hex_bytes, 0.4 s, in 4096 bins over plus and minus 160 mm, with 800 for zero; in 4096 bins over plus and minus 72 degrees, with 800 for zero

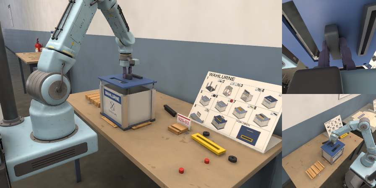R -80 248 1092, 0 100 0, 80 0 60, 20. Camera 1297, 0 31 95, 100 -1 0

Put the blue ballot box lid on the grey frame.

7F77FC8497FB80C800FFF
